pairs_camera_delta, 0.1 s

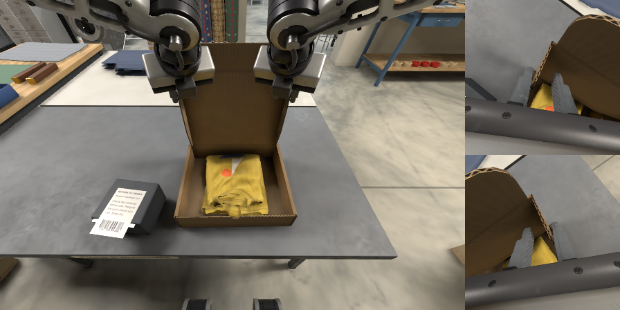R 120 -138 421, 22 15 96, 92 29 -26, 28. L -113 -136 419, -21 15 97, 93 -27 25, 28. Base. Head 0 48. Camera 480, 0 -67 -74

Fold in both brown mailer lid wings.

R: position x=+0 y=+0 z=+0 rotation rx=+0.0 ry=-0.4 rz=+0.0 grip=+7 | L: position x=+0 y=+0 z=+0 rotation rx=-0.1 ry=+0.1 rz=+0.0 grip=+7 | base forward=+0 left=+0 turn_left=+0.0
